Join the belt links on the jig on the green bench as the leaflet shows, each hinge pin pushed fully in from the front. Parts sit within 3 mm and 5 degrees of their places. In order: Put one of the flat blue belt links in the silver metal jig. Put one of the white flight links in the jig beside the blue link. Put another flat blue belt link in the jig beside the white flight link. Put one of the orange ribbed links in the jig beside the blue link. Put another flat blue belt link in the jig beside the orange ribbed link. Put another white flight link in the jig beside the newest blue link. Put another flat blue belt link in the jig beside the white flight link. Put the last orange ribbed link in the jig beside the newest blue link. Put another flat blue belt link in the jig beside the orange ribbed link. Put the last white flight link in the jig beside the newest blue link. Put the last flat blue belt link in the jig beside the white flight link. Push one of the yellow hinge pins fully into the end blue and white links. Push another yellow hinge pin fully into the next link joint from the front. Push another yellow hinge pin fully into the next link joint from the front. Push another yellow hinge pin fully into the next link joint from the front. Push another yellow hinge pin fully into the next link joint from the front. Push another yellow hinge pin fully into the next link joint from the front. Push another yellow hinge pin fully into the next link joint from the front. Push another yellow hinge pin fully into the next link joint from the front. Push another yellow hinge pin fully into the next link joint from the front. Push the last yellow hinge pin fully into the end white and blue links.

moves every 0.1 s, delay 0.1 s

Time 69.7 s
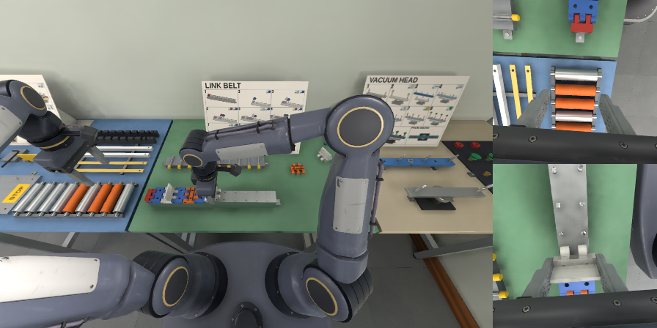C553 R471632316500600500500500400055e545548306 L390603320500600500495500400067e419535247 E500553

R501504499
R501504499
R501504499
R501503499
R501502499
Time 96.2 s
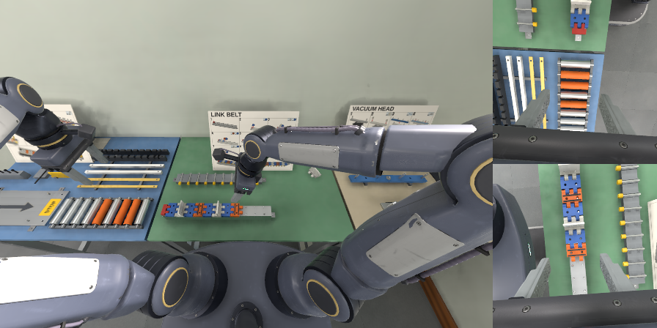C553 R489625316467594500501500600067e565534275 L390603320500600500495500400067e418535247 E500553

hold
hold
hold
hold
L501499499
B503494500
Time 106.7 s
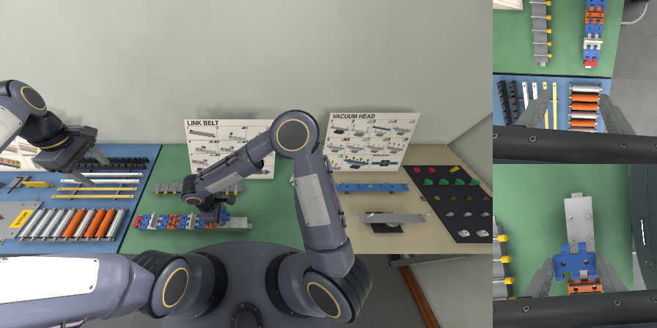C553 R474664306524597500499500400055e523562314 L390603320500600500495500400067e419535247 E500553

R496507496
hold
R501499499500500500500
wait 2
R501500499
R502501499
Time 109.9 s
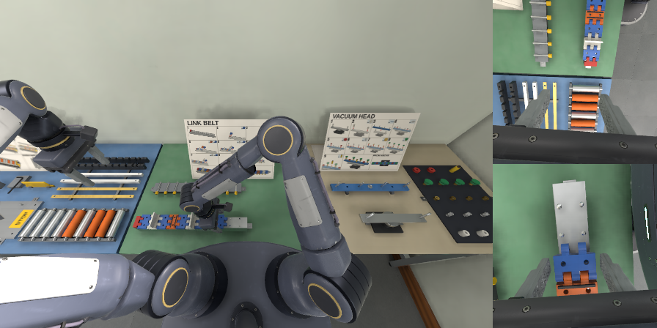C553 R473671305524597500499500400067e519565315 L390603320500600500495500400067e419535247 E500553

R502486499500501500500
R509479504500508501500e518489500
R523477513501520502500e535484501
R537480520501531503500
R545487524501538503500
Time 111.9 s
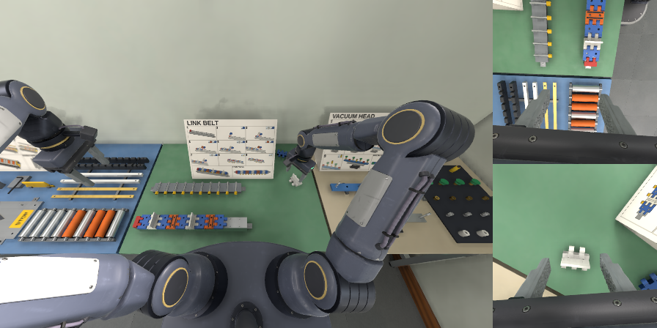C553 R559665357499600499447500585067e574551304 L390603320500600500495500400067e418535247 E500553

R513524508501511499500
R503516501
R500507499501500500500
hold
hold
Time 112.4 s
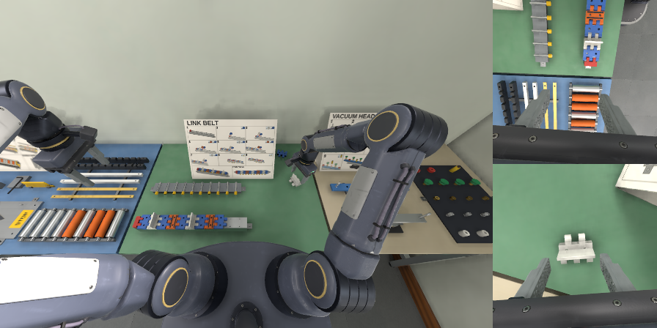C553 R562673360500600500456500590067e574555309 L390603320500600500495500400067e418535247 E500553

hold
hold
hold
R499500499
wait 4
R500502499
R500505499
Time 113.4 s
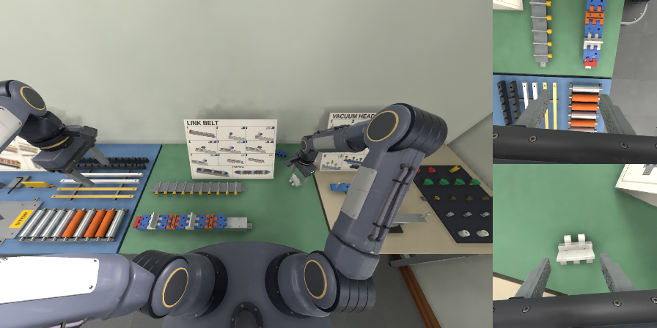C553 R562673360500600500456500590067e573555309 L390603320500600500495500400067e418535247 E500553

R500506499
R500505500
R500505499
R501505499e503505504
R501505499e503505504
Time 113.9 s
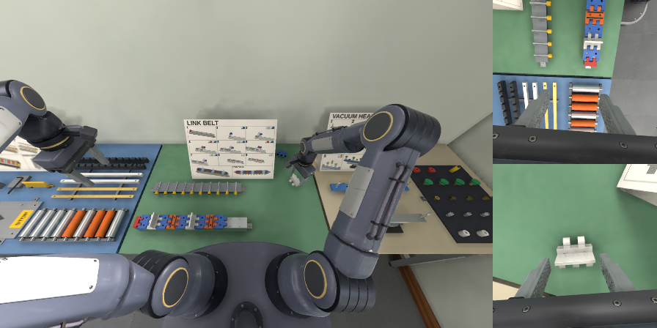C553 R562676360500600500456500590067e574557311 L390603320500600500495500400067e418535247 E500553

R500505499e500504504
R499505499500500500500e499504504
R499505499
R500505500
R500505500
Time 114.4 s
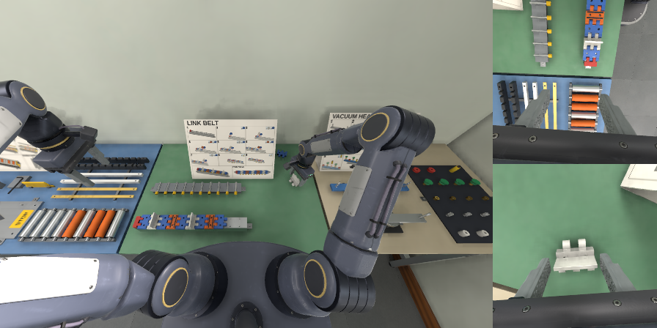C553 R562679360500600500456500590067e574559313 L390603320500600500495500400067e418535247 E500553

R500505499
R500505499
R500506499
R500506499
R500505499
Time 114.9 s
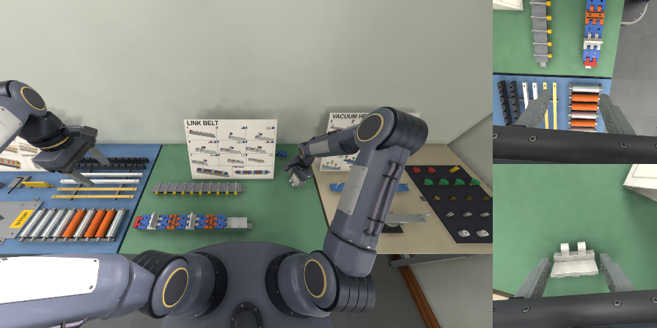C553 R561683360500600500456500590067e573561315 L390603320500600500495500400067e418535247 E500553

R500503499
R501501499
R501500499
R500500499500500500477
hold
hold
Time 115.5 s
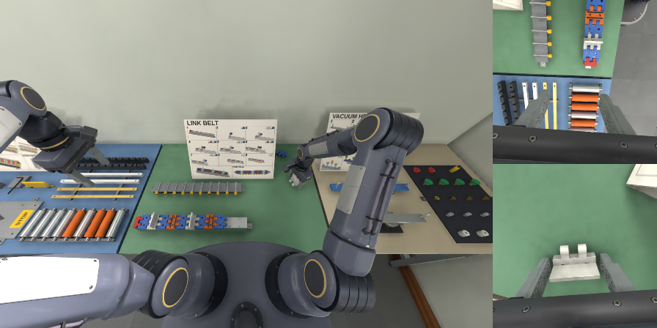C553 R561684360500600500456500590067e573562315 L390603320500600500495500400067e418535247 E500553

hold
hold
hold
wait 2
R501490499
R499479498500499500500
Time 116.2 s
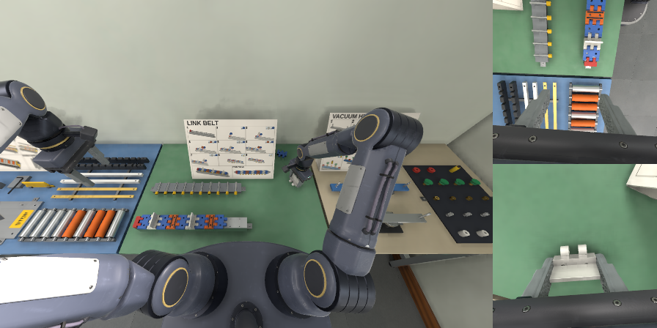C553 R561684360500600500456500590055e573561315 L390603320500600500495500400067e418535247 E500553

R492466494500493500500
R484459488500484500500
R472463480500473500500
R463473473499464500500
R458483470499459500500
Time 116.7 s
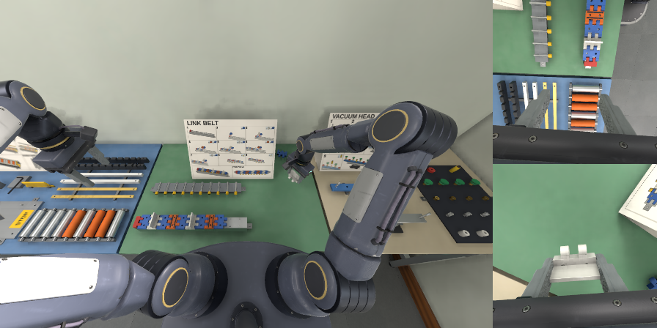C553 R552666354500600500431500573055e572549303 L390603320500600500495500400067e418535247 E500553

R458492468500458500500e496493492
R458497468500458500500
R457499468500457500500
R457500470499458500500
R457500469499457500500
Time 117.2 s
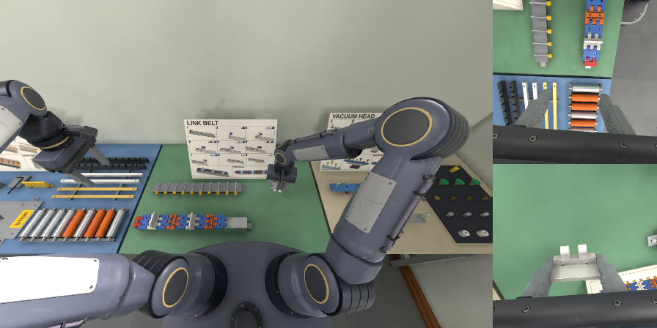C553 R529663337501600501400501501055e567547302 L390603320500600500495500400067e418535247 E500553

R458499469499458501500
R458499468500459501500
R458500468500458500500
R457500469500457500500e478508514
R457500469499458501500
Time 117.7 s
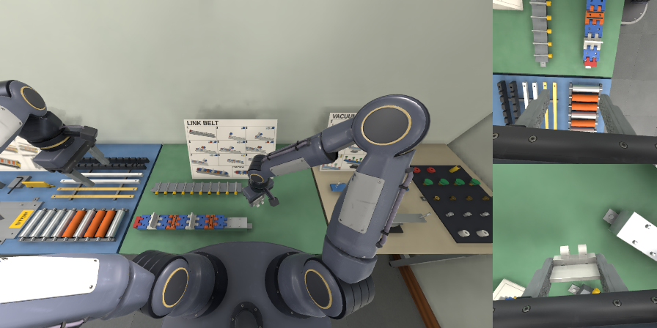C553 R503663319501600500436501423055e556549307 L390603320500600500495500400067e418535247 E500553

R459500469499459501500
R461501471500462500500
R466503475500466500500
R476507482500476501500
R488509490500487501500
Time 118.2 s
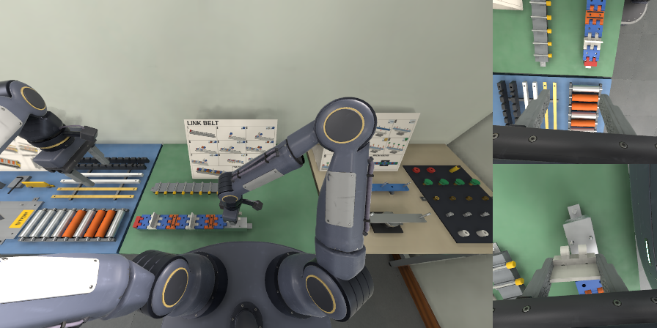C553 R485665306501600500492500400055e542554313 L390603320500600500495500400067e419535247 E500553

R496506495
R500502498500499500500
R501499499
hold
hold
hold
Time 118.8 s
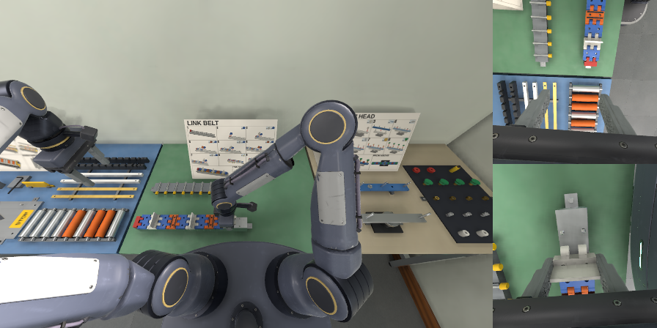C553 R483667305500600500500500400055e540555313 L390603320500600500495500400067e419535247 E500553

hold
hold
R502499499
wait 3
R501501500
R501503499
R501503499
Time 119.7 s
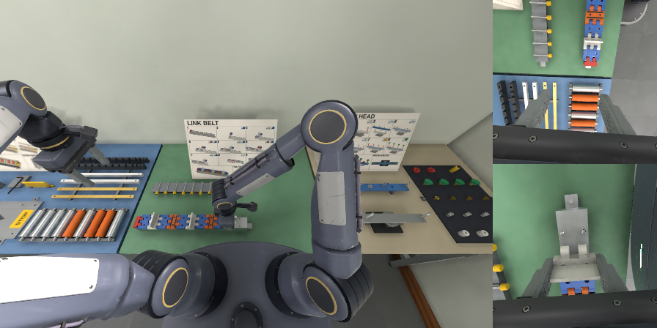C553 R483667305500600500499500400055e540555314 L390603320500600500495500400067e419535247 E500553

R501504499
R501504499
R501504499
R501504499
R501504499
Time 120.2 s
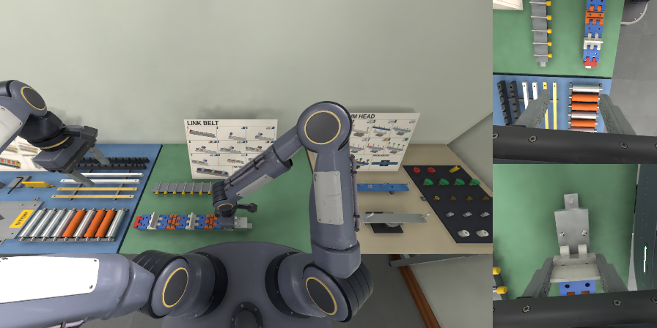C553 R483670305501600500500500400055e538557314 L390603320500600500495500400067e419535247 E500553

R500504499
R501504499
R501503499
hold
hold
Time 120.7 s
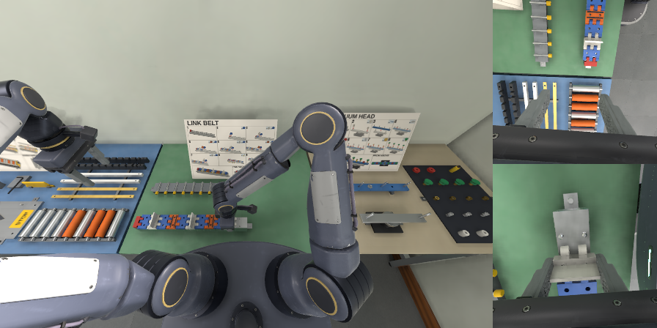C553 R483672305500600500500500400055e537557315 L390603320500600500495500400067e419535247 E500553

R501501499500500500512
hold
hold
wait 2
R501499499
R501494499500500500515
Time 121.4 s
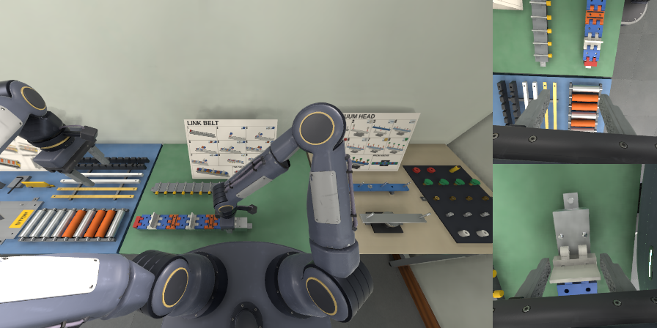C553 R483672305500600500500500400067e537557315 L390603320500600500495500400067e419535247 E500553

R501485499
R502473500500501500500
R504459502500502500500e527484488
R511452506500505500500e536482483
R521454513500509500500
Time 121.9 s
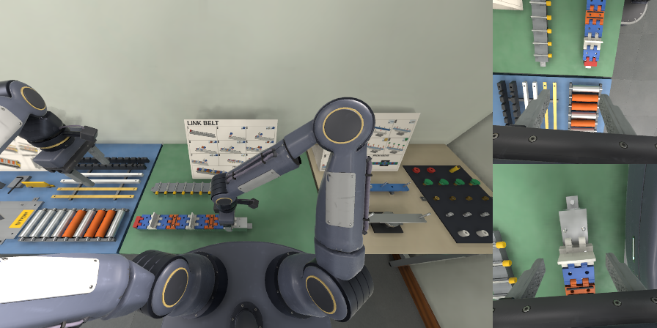C553 R485655306500600500496500400082e548550309 L390603320500600500495500400067e419535247 E500553

R531464520500514500500
R541482527500519500500
R547494531500522500500
R549499532500523500500
R549500532500523500500
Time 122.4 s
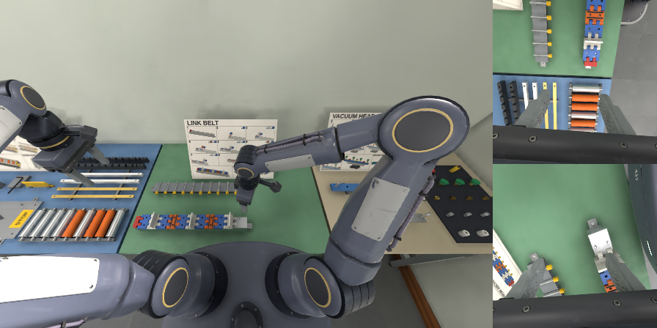C553 R506646321500600500462500408082e568544298 L390603320500600500495500400067e418535247 E500553

R549500532500523499500
R548499532500523499500
R548499533500523500500
R549499533501524500500
R549500533501523499500
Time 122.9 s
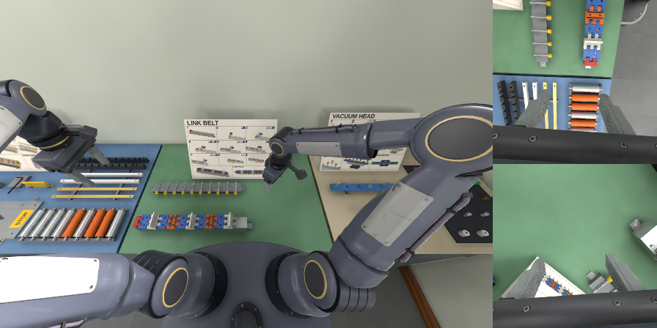C553 R532645339499600500426499432082e578544292 L390603320500600500495500400067e418535247 E500553

R545500535500523499500e512507504
R541500538500524500500e510511511
R534500544501524500500e505513518
R525499549501525499500
R515499553500525499500
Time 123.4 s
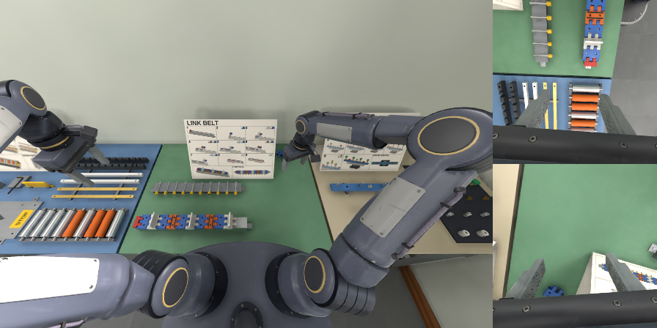C553 R552646362500600500404500472082e582551299 L390603320500600500495500400067e418535247 E500553

R506499555500523500500
R501500557501523500500
R499500557501523499500
R499506555501522499500
R499518548501519500500
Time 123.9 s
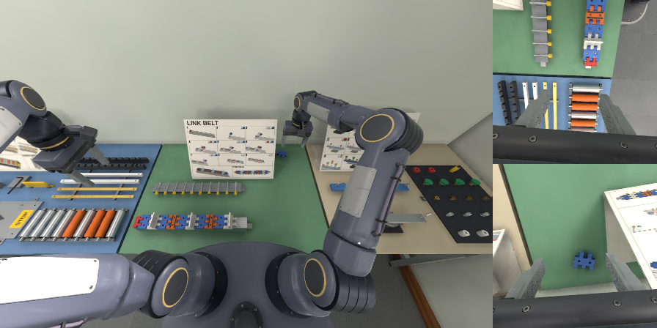C553 R554647392500600499401500515082e572566319 L390603319500600500495500400067e418535247 E500553

R499534538501515500500
R499547525501510500500
R499551513501505500500
R500550505e500531512
R500542502501500500500
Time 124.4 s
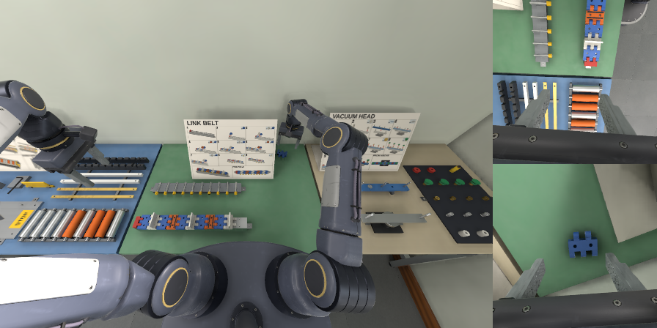C553 R554670404500600499405500532082e567587331 L390603319500600500495500400067e418535246 E500553

R500531500
R499516499501500500500
R500506498
hold
hold
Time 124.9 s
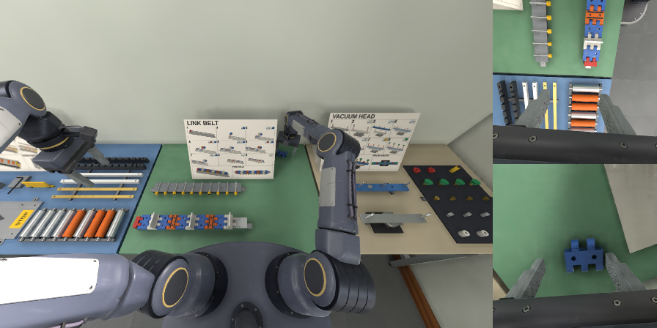C553 R554679405500600500405500532082e567592333 L390603319500600500495500400067e418535247 E500553

hold
R499500499
R498503499
R498505500
R499505500
R500504499
R500505498
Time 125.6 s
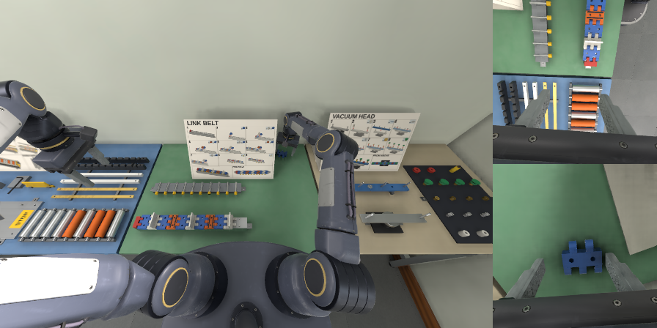C553 R553681405500600500405500532082e566593333 L390603319500600500495500400067e418535247 E500553

R500506499
R500506499
R501503499
R501501499
hold
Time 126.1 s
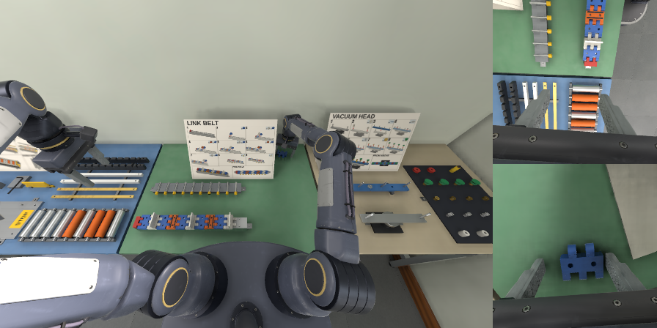C553 R553684405500600500405500532082e566595334 L390603319500600500495500400067e418535247 E500553

R500499499500500500462
hold
hold
hold
hold
hold
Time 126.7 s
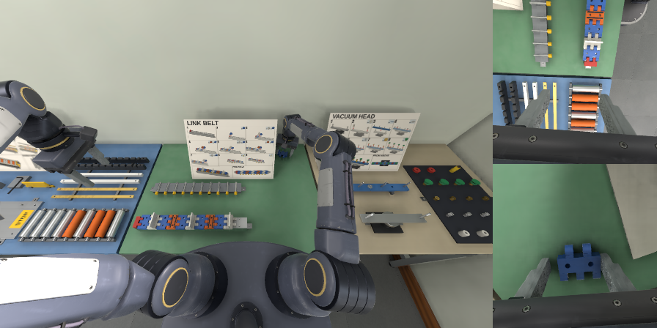C553 R553684405500600500405500532055e566595334 L390603319500600500495500400067e418535247 E500553

hold
hold
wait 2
R501490499
R501478498
R500461494501498500500
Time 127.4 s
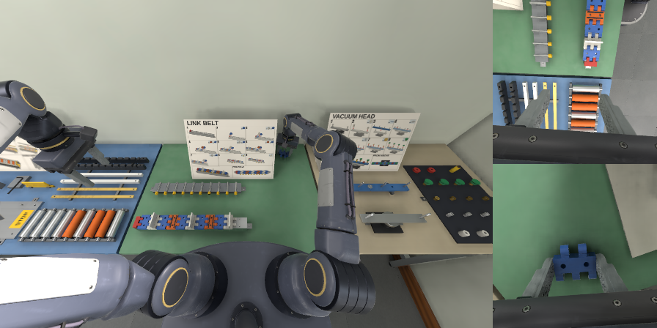C553 R554680405500600500405500532055e566592333 L390603319500600500495500400067e418535246 E500553

R500452488500495500500
R500449476500490500500
R500456463499485500500
R501468451499480500500e523456467
R500482444499476500500
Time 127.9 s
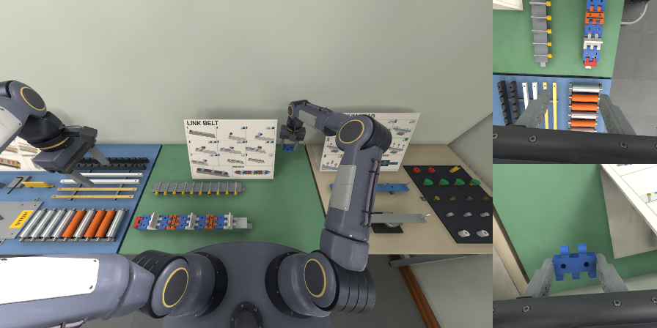C553 R553657390501600501400501510055e574568320 L390603319500600500495500400067e418535247 E500553

R496492441499474500500
R490497440499473500500
R481500443499473501500
R472500445499472501500
R464500449499472500500
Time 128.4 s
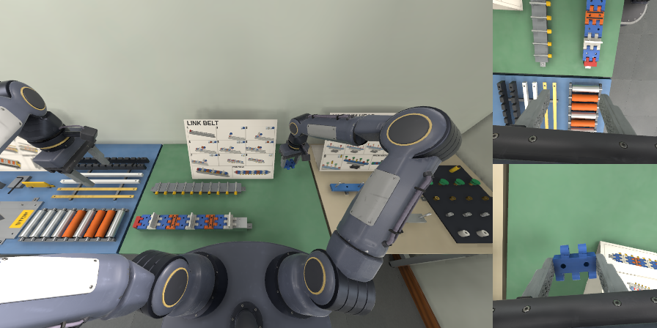C553 R545655359500600500408500461055e579553304 L390603320500600500495500400067e418535247 E500553

R460499454500473500500
R458500455500473500500e492493495
R458500456499474500500
R458499457499474500500
R458499456500474501500
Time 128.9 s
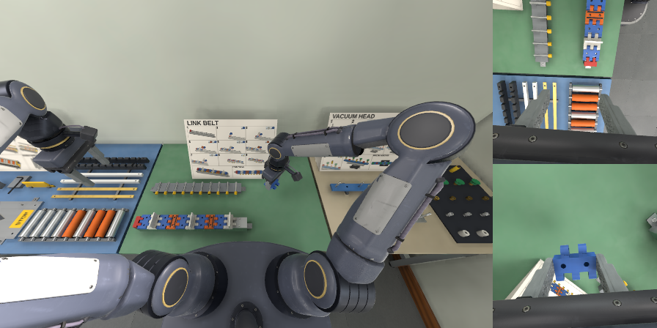C553 R523655336501600500439501421055e574549301 L390603320500600500495500400067e418535247 E500553

R459500456500474501500
R459500456499475500500
R458500457499475500500
R458503457500475500500
R466513463500478500500
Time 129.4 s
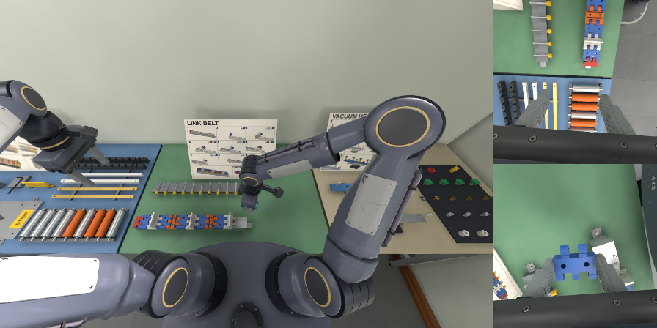C553 R500656312501600500482501402055e559548305 L390603320500600500495500400067e418535247 E500553

R474523472500483501500
R485526483499490501500e474515518
R495521493e485512513
R500512498e493507507
hold
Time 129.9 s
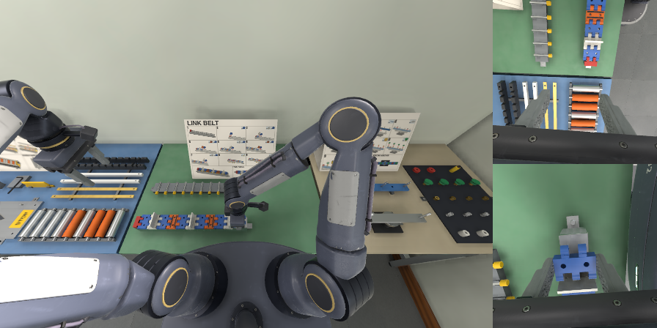C553 R492667305500600500499500400055e547554313 L390603320500600500495500400067e419535247 E500553

hold
hold
hold
R501501499
R501503499
R501504499
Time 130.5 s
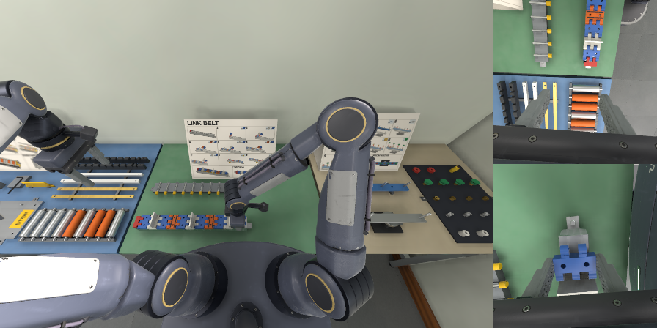C553 R492668305500600500499500400055e547554313 L390603320500600500495500400067e419535247 E500553

R501504499
R501504499
R501504499
R501504499
R501504499
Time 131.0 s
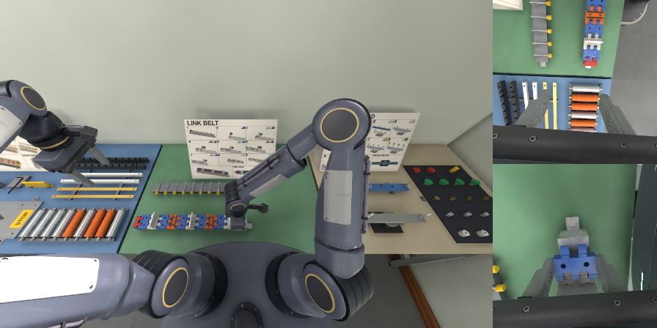C553 R492670305500600500499500400055e545555314 L390603320500600500495500400067e419535247 E500553

R501504499
R501504499
hold
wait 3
R501501499500499500512
hold
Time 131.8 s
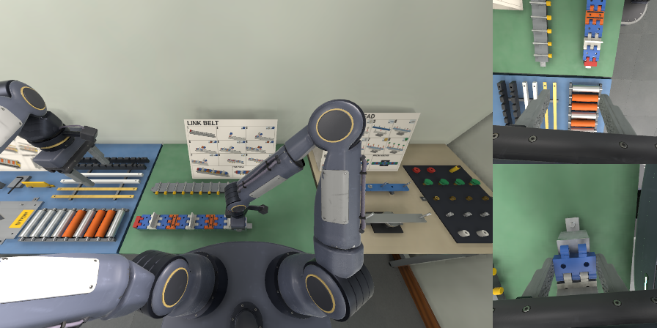C553 R492672305500600500499500400055e544556314 L390603320500600500495500400067e419535247 E500553

R501501499500500500500
hold
hold
R501499499
R501495499
